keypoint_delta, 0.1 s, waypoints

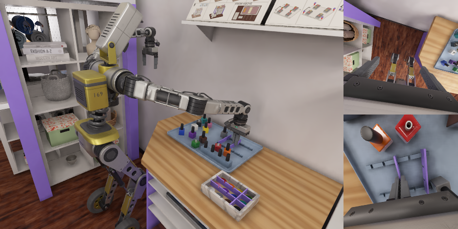R 378 596 922, 0 100 0, -65 0 76, 3. L -133 294 1365, 0 100 0, 69 0 -72, 110. Base. Camera 628, 2 43 90, 100 -5 0

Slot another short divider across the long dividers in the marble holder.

R500485499497500505503500498 L500500500 B500500500
